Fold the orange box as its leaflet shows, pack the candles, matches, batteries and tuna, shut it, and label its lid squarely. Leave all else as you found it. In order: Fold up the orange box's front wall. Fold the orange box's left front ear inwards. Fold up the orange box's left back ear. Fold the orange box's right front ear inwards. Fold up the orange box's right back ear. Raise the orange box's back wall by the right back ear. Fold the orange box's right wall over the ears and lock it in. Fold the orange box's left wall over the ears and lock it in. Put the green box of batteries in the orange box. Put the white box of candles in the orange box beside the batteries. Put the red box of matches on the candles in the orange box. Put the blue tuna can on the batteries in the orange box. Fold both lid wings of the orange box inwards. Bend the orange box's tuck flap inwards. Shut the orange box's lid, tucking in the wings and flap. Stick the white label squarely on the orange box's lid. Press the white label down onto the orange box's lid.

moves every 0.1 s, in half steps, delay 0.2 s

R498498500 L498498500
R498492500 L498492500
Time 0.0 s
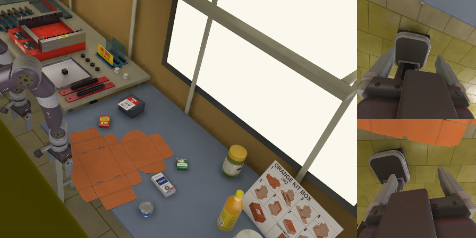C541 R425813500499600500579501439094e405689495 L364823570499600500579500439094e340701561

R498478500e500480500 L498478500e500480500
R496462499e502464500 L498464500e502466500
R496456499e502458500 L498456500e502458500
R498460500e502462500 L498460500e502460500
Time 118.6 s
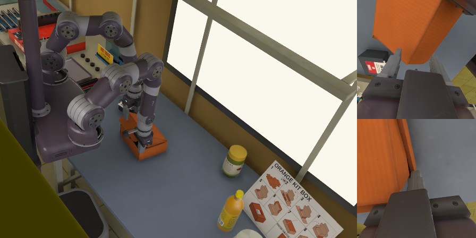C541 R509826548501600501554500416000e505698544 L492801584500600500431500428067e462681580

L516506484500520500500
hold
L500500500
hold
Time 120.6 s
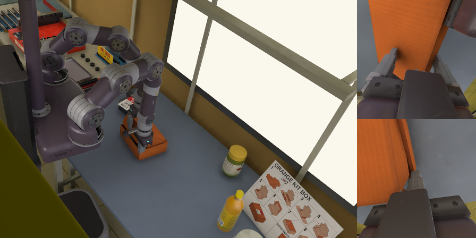C541 R509826548500600500554500416000e505698544 L502814582500600499417499445083e470694578

L513524508
L500522500
L493522495
L487522492
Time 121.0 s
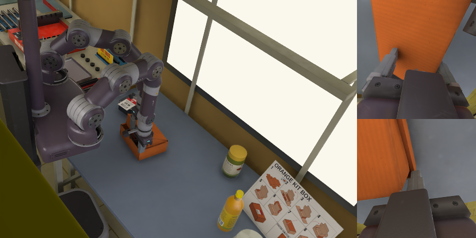C541 R509826548501600500554500416000e505698544 L505817583501600500416501445083e472698580

L485520492
L487518492497500508506
L485516490495500507510
L480518487
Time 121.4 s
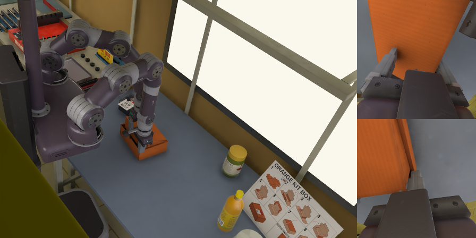C541 R509826548500600500554500416000e505698544 L503819582504600502417504445085e472699578

L481514489
L481514489
hold
hold
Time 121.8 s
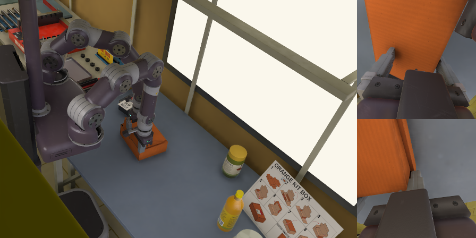C541 R509826548500600500554500416000e505698544 L502820582505600502417505445094e472699578

hold
hold
R503504496 L485504492
R505492491 L487496492
R513474480 L478496487
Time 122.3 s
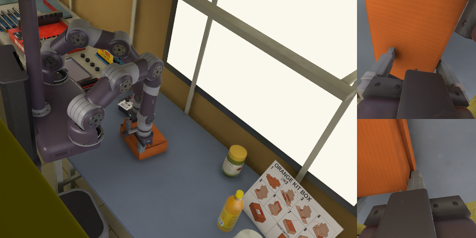C541 R509826548501600500554500416000e505698544 L502820581504600502417505445094e472699578

R519456464500502500540 L468500482497500506500
R518456438500514500540 L457514472
R513468421500524500540 L454530470
R507482444500518500540 L464534479
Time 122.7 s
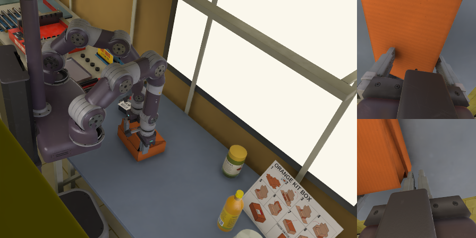C541 R512819542500600501553500415027e506693539 L499820579502600501417502445094e471697577

R500496482498506500540 L483524492
R498500500498500500515 L492520499
L494518501
hold
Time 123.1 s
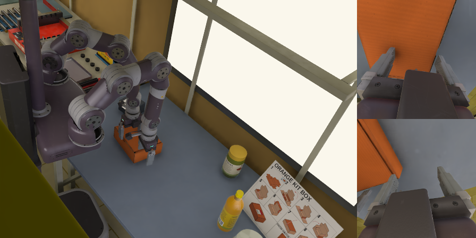C541 R513816533500600500544500410094e510688531 L494825575501600501417501445094e471701574

R500500500 L492508499
L494482499
L491456507
L488454543499492494500
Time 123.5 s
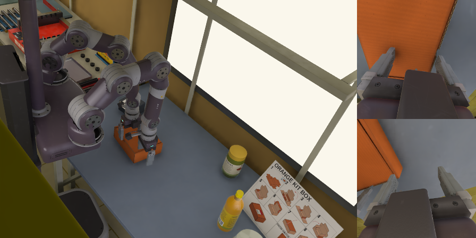C541 R513816533500600500544500410094e510689531 L493825575502600501416502445094e471702574

L479472580502486484500
L477480598505484480500
L476482602507484481500
L476482604509484481500
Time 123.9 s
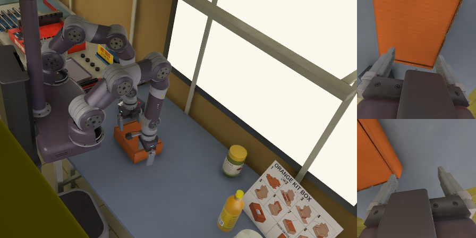C541 R513816533500600500544500410094e510688531 L491818587509600502421508440094e467694581

L478480608513482480500
L478478608520480483500
L474478607526480487500
L472480605527478492500
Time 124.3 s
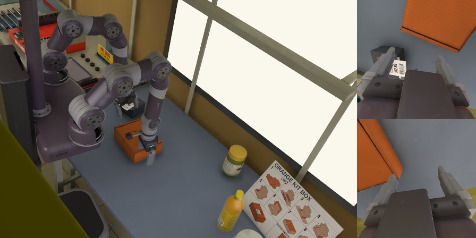C541 R513816533500600500544500410094e510688531 L486814610523597511432524431094e459690595

L475482596527478494500
L484488558519486496500
L493494519
L498498502
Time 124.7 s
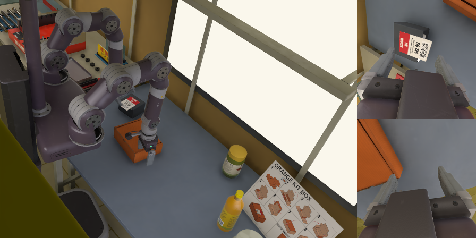C541 R513816533500600500544500410094e510688531 L482810631526591531444540427094e455689604

hold
hold
hold
hold
L496498497
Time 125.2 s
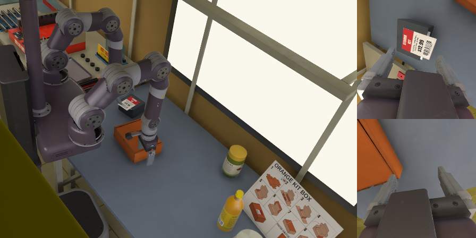C541 R513816533500600500544500410094e510688531 L481810632526591533445542428094e455689604

hold
hold
L500500498
hold
L503520506
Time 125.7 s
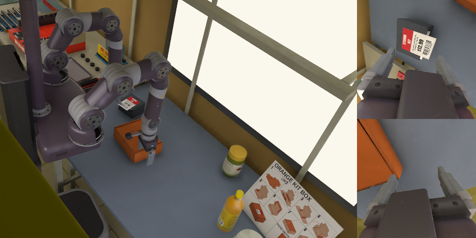C541 R513816533500600500544500410094e510688531 L481810632526591533445542428094e454689604

L512558518
L515572522
L513558520
L510540515
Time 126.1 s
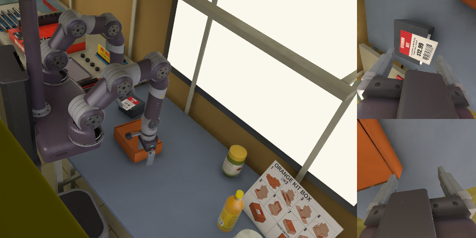C541 R513816533500600500544500410094e510688531 L483818634525591533445542428094e457695607

L508536513
L507518511
L505486507
L500466500502500498470
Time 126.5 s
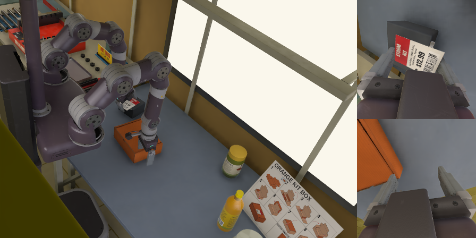C541 R513816533500600500544500410094e510688531 L486828638525591533445542428094e459706610

L491468489
L486478482500500500460
L486486482500500500470
L488492484500500500460
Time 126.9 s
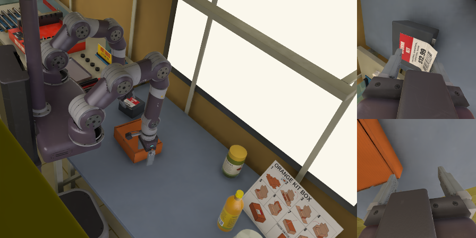C541 R513816533500600500544500410094e510689531 L485822637526591534445542428053e459702609

L493496489
L493498491500500500487
L493502491
L497492496
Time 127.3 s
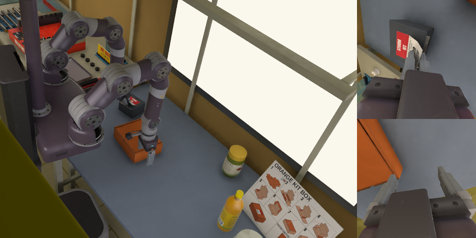C541 R513816533500600500544500410094e510689531 L483821634526591534445542428005e458700608

L501476504
L508460513
L513450520
L517442522
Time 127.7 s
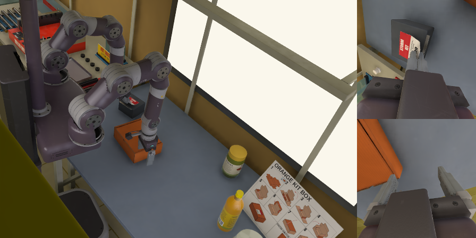C541 R513816533500600500544500410094e510688531 L483818634526591533445542428005e458698607

L519436525
L524436505496504497500
L532442470489512490500
L541462437485516492500
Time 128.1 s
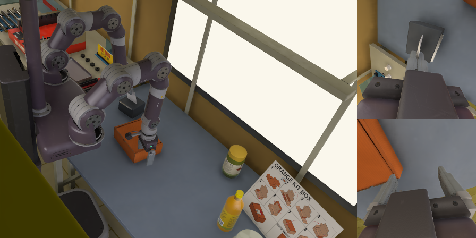C541 R513816533500600500544500410094e510689531 L487805639526591533445542428005e455688607

L547484418482518502500
L545498421483514508500
L534502442487510508500
L526502455491506509500
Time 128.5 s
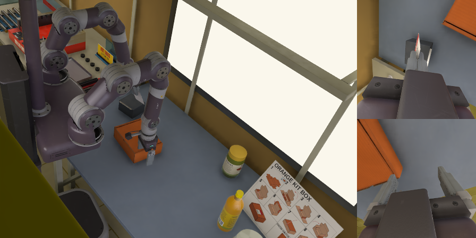C541 R513816533500600500544500410094e510689531 L496798625531593519437535430005e453681600

L522500458493504509500
L519500460495506509500
L519500460495506509500
L517500464495504509500
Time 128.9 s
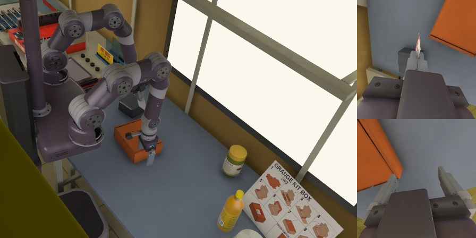C541 R513816533500600500544500410094e510689531 L502799616525596511432526431005e459680597

L512500471497504508500
L512500473497504506500
R498498500 L512500471495502507500
L514500470495504507500
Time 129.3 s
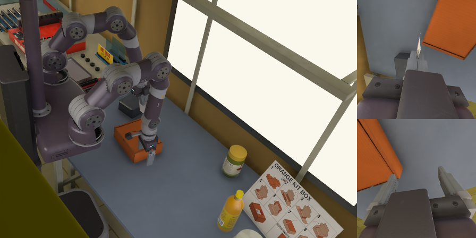C541 R513816533500600500544500410094e510688531 L505799609519598508428519433005e463681593

L517500466495504507500
L527500445494508515500
L541502423493512521500
L548502414496512518500
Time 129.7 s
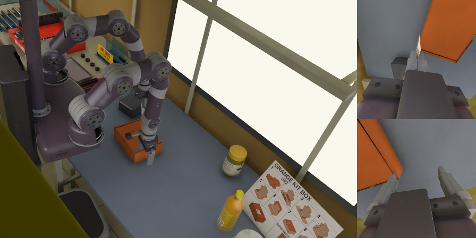C541 R513816533500600500544500410094e510688531 L509800601512599503425511435005e466683590

L545500419496510512500
L524498453497506504500
hold
hold
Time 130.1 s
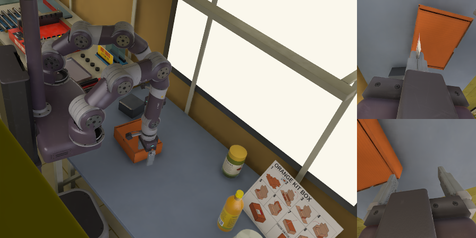C541 R514816533500600500544500410094e510688531 L519800584500600501419500441005e474689580

hold
L498500500500500500500
L498500500500500500506
L493514495
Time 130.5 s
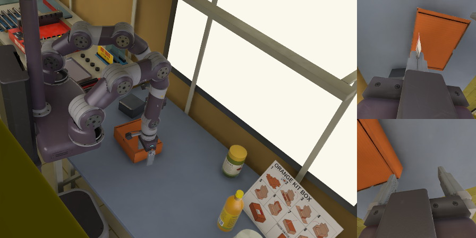C541 R513816533500600500544500410094e510688531 L519800584500600500419500441005e474689579

L483536490
L476540485
L470530482
L467522477
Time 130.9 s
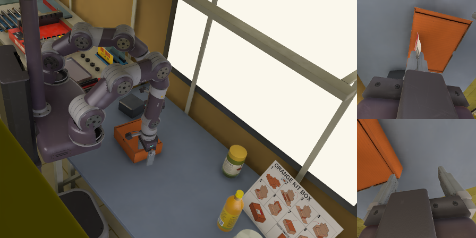C541 R513816533500600500544500410094e510688531 L517806582500600500419500441005e475692578

L463526475
L459534472
L461540473
L469540478
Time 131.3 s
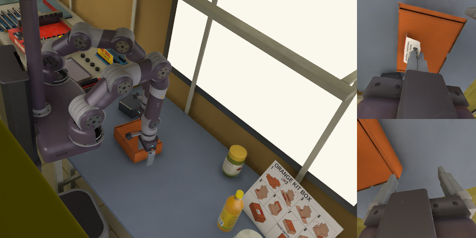C541 R513816533500600500544500410094e510688531 L510812577500600500419500441005e475694576

L476536485
L483528492
L491518495500500500510
L494512497500500500509
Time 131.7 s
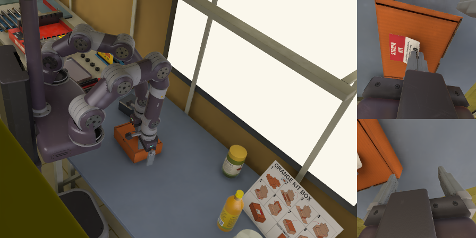C541 R513816533500600500544500410094e510688531 L504821573500600500419500441005e475699572

L498506498
L498508500
L498516500
L498508500
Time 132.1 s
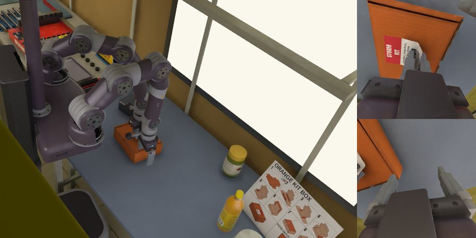C541 R513816533500600500544500410094e510688531 L503823572500600500419500441014e476701572

L498486500500500500526
L496480499
L492480497500500500540
L489486492500500500526
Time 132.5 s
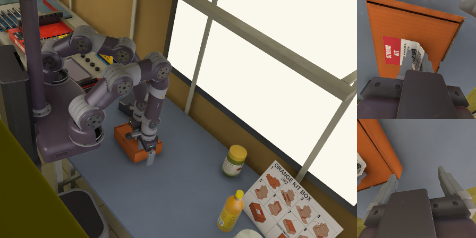C541 R513816533500600500544500410094e510688531 L503823572500600500419500441037e476702572

L487492490
L509500495
L544510502
L546520504
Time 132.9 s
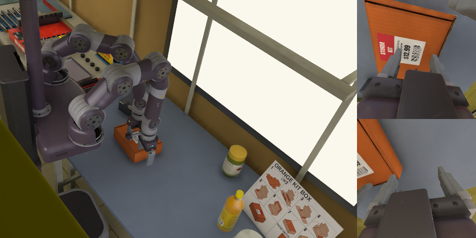C541 R513816533500600500544500410094e510688531 L501821571500600500419500441066e475699571

L522524503
L504518501
hold
L498502500
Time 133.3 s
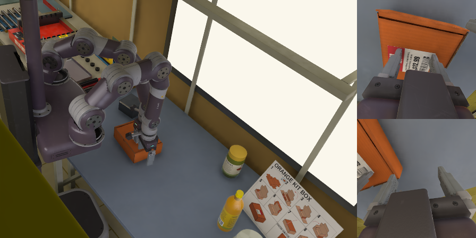C541 R513816533500600500544500410094e510688531 L509825571500600500419500441065e478705571

L498488500
L486484516
L466488542
L464502542
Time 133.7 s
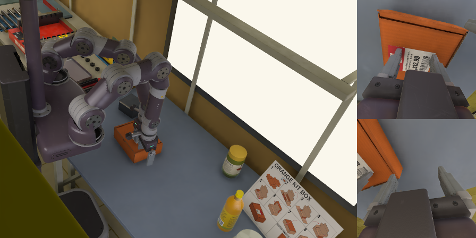C541 R514816533500600500544500410094e510689531 L509824572500600500419500441066e478704571

L481518520
L495520505
hold
L498502498
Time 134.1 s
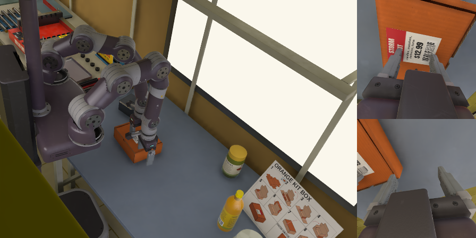C541 R513816533500600500544500410094e510688531 L504825578500600500419500441065e477703576

L498488500
L500484500
L498488498
hold
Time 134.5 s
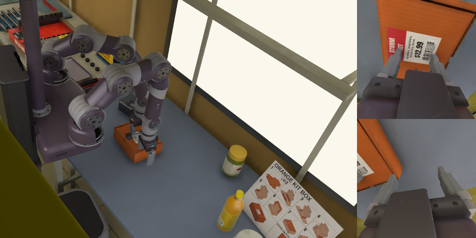C541 R514816533500600500544500410094e510689531 L504824579500600500419500441066e476703576

hold
R502496498 L496494503500500500509
R517486490 L479472519
R535474480 L461448535500502500509
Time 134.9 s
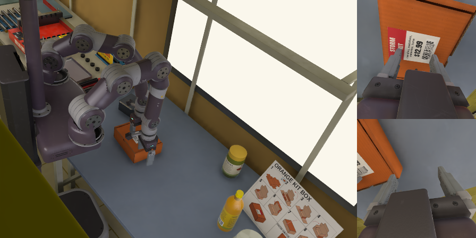C541 R513816533500600500544500410094e510688531 L504823578500600500419500441068e476701576

R540468475 L452436542
R544468476 L452434544500500500510
R543468478 L452436544
R541470479 L456440541
